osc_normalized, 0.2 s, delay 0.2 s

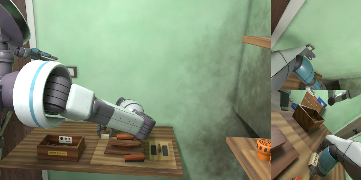R 732 -189 39, 15 9 -99, -36 93 3, 31, tips 22 22 153, 22 91 155, 9 54 88. L 708 157 558, 15 -97 -20, -92 -21 34, 119, tips 21 14 152, 30 -130 154, 6 -130 154. Camera -679 -621 811, 94 15 -29, 17 -98 3

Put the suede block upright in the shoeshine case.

[-0.107, 0.099, 0.143, 0.002, -0.016, -0.033, 0.73, 0.000, 0.000, 0.000, 0.000, 0.000, 0.000, 0.000, 0.001, -0.013, 0.000, 0.000, 0.000, 0.000, 0.000, 0.000, -1.00, 0.000, 0.000, 0.000, 0.000, 0.000, 0.000, 0.000, 0.000, 0.000]
